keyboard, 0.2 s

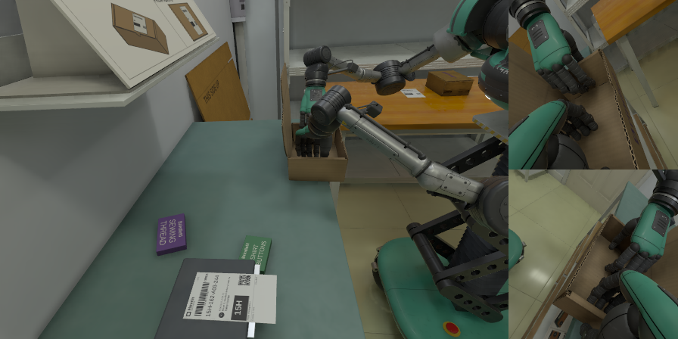R 171 369 767, 1 99 13, -18 13 -98, 27, tips 16 29 123, 22 71 125, 4 72 125, -12 71 122, -28 69 110. L 143 384 623, 0 100 1, 9 1 -100, 52, tips 15 -13 124, 22 -80 125, 4 -80 125, -13 -81 122, -27 -83 109. Base. Camera 1201, -4 54 84, 100 7 0

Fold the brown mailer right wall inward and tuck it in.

R> r1 k3 x4 thumb 0 1 0 L> z2
